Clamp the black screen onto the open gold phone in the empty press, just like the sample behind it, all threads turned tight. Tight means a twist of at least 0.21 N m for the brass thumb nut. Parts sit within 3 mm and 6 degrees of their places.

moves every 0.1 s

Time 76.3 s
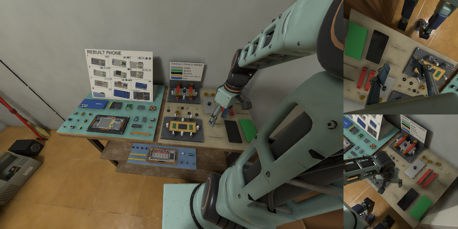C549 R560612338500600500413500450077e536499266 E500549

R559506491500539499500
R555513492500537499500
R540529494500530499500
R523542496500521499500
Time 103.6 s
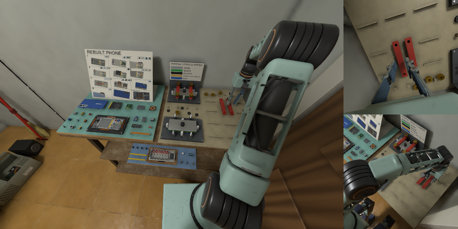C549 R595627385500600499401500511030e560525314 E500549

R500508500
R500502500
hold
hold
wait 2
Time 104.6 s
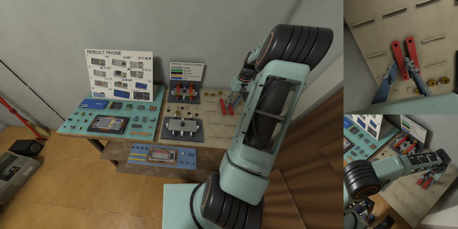C549 R596633386500600500401501511030e560526315 E500549

R499505500
hold
R500501500
R500500500500500500470
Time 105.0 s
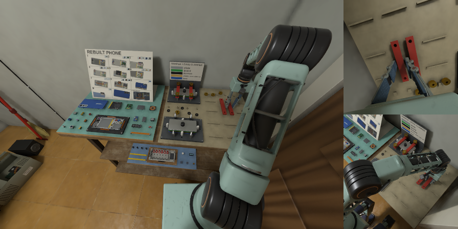C549 R596634386500600500401501511030e561526315 E500549

hold
R500500500
hold
hold
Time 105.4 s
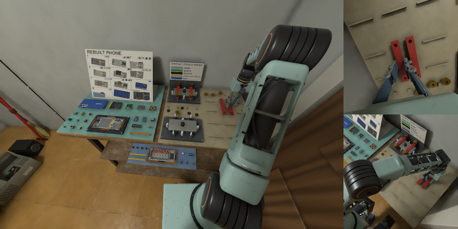C549 R596634386500600500401500511021e561526315 E500549

hold
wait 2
R500493500
R499484499
R493470497
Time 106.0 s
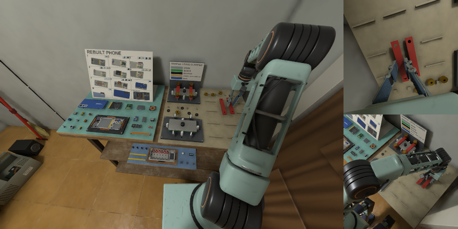C549 R595630385500600500401500511021e560525314 E500549

R485461494
R473463488
R462472482
R454483479
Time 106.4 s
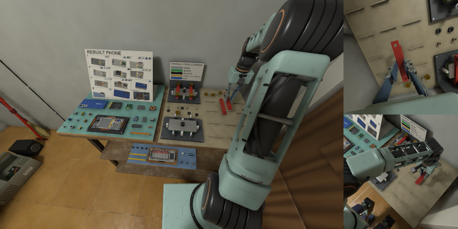C549 R582616380501600500401501511021e553516305 E500549

R451492479
R450497478
R450499478
R450500478
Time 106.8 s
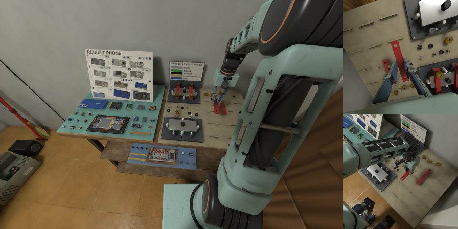C549 R564615372501600500401501511021e543508295 E500549

R450500478
R451500478
R451499477
R451499478
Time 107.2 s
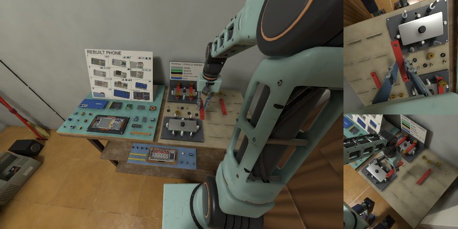C549 R539615362501600500401501511021e536504286 E500549

R450500478
R451500478
R451500478
R453501479
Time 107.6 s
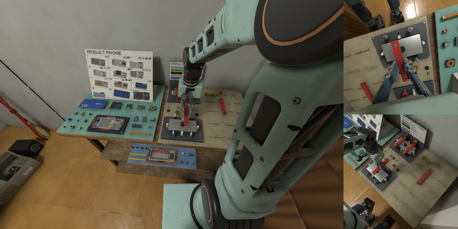C549 R518615353501600501401501511021e531501278 E500549

R455502481
R466504485
R479506490
R491505496
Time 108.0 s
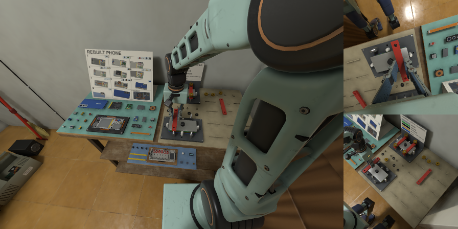C549 R505617347501600500401501511021e529501276 E500549

R497503499
hold
hold
R500500500
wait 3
R500501500
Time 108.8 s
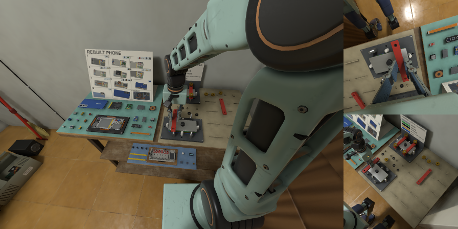C549 R505618347500600500401500511021e529501277 E500549

R500502500
R500504500
R500505500
R500505500
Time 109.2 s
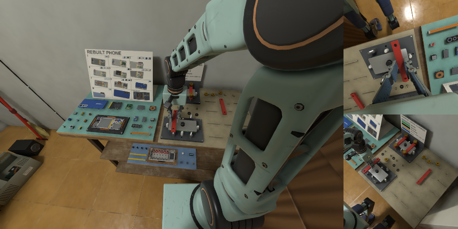C549 R505619347500600500401500511021e528501278 E500549

R500505500
R500505500
R501505500
R501505500
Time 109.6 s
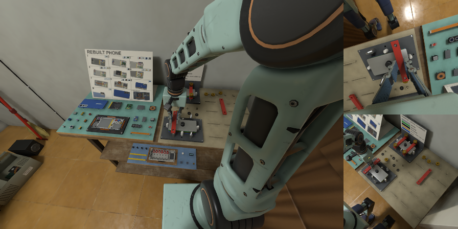C549 R504621347500600500401500511021e528502279 E500549

R500505500
R500505500
R500505500
R500505500
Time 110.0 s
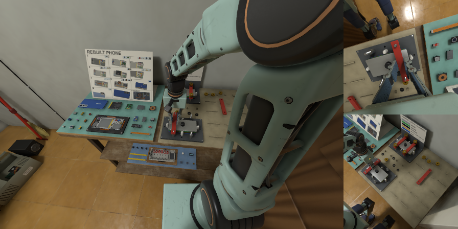C549 R505624347500600500401500511021e528502281 E500549

R500506500
R500505500
R500504500
hold
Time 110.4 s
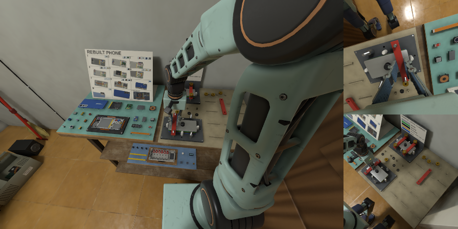C549 R505626347500600500401500511021e528503282 E500549

hold
hold
R500500500500499500510
R500500500500499500507
hold
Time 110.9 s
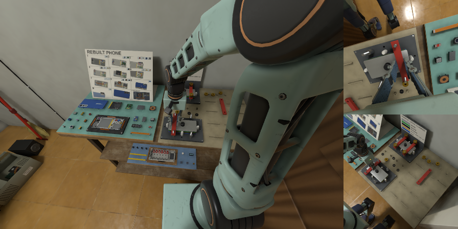C549 R505626347500600500401500510028e528503282 E500549

hold
hold
hold
R500494500
R502487501
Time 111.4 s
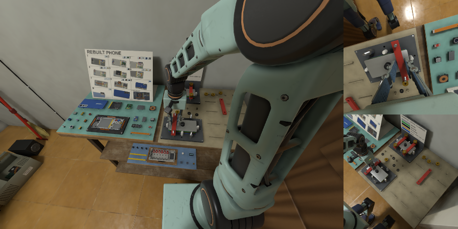C549 R505626347500600500401500510028e528502281 E500549

R511480506
R523478512
R536483519
R545491524
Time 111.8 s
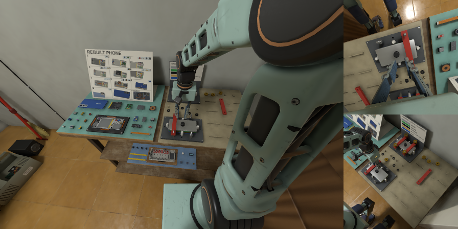C549 R517617353500600500401500510028e530502279 E500549

R549497526
R550499526500501500503
R549500525
R549501525500500499500
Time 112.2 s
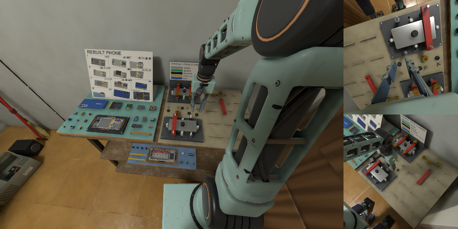C549 R538616364500600500401500511031e535504286 E500549

R551500526
R549500526
R550500526
R549501527501500499503
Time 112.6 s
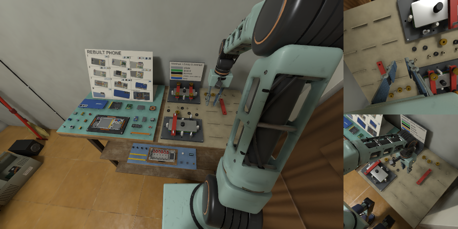C549 R557616373500600499401500511031e542509297 E500549

R549503526
R548507525
R545516523
R539525520
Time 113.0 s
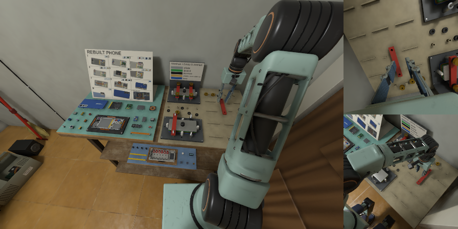C549 R580621385500600499401500511034e550517308 E500549

R525528513
R511526506
R502516502
R500508500
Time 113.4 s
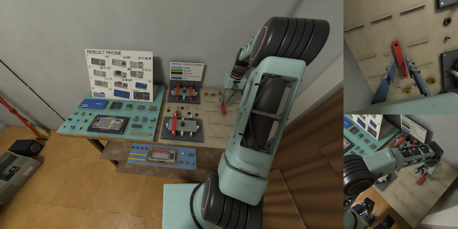C549 R585630387501600499401501511034e555523314 E500549

hold
hold
hold
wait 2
R500504501
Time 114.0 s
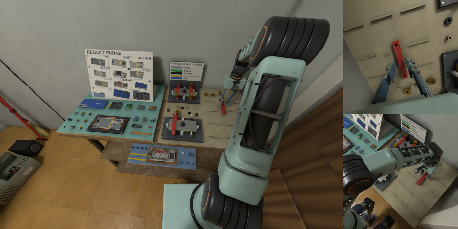C549 R585630387501600500401501511034e555523314 E500549

R500508501
R500510501
R500509500
hold
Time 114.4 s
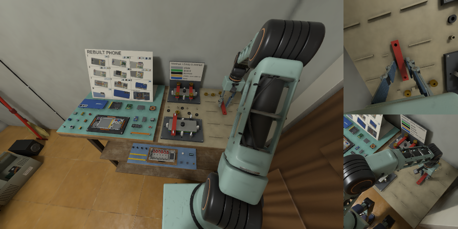C549 R585634387501600500401501511034e555524315 E500549

hold
R500500500
R500500500500500500466
hold
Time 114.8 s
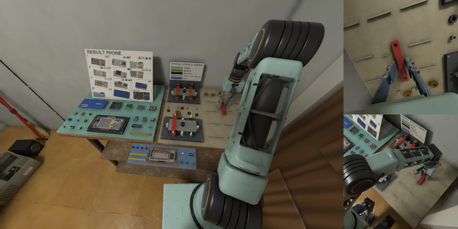C549 R585634387501600500401501511027e555524315 E500549

hold
hold
hold
hold
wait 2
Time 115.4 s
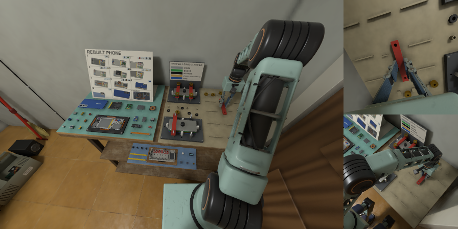C549 R585634387501600500401501511021e555524315 E500549

R499492500
R498483499
R493469494
R485459489
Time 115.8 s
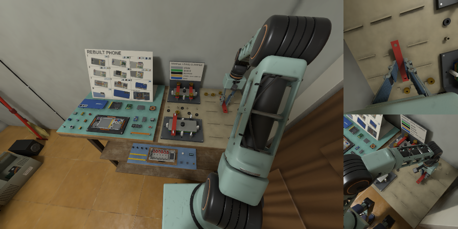C549 R584629387501600500401501511021e554521312 E500549

R473463479
R463474472
R458485468
R456493466
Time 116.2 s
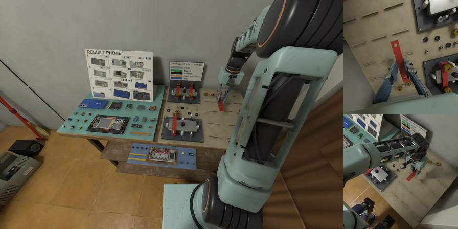C549 R572615378501600501401501511021e545510299 E500549

R455499465
R455500465
R454500465
R455500466
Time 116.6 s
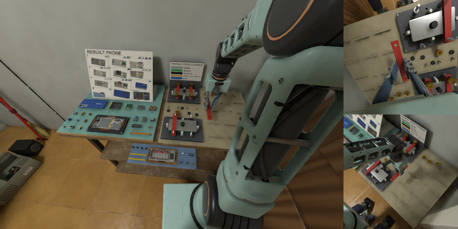C549 R549615361501600501401501511021e537503284 E500549

R456501466
R457501467
R463503472
R472505478
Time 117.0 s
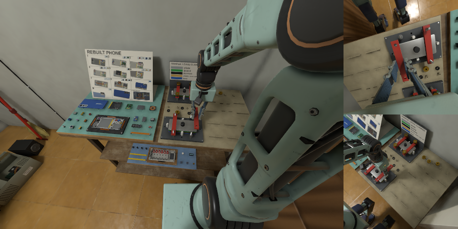C549 R533615348501600501401501511021e533500272 E500549

R485505489
R494504496
R499503500
hold
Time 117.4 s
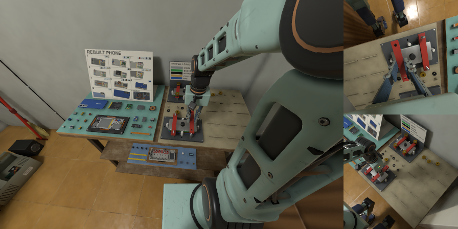C549 R527618344501600500401501511021e532500271 E500549

hold
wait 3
R501501500
R501502500
R500504500
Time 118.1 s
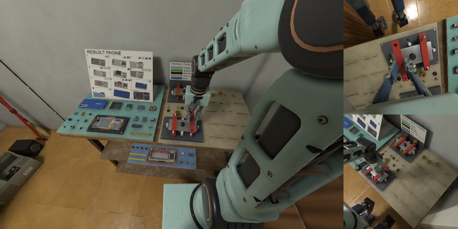C549 R527618344501600500401501511021e532500271 E500549

R500505500
R500505500
R500505500
R500505500
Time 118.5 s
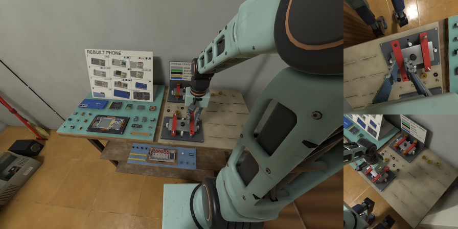C549 R527620344501600500401501511021e532500273 E500549

R500505500
R500505500
R500506500
R500506500
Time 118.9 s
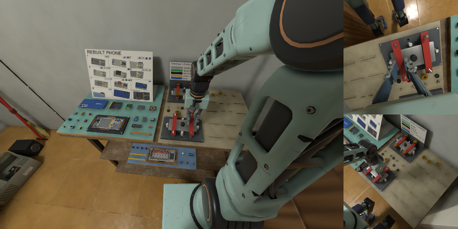C549 R527623344501600500401501511021e532501275 E500549

R500505500
R500505500
R500505500
R500505500
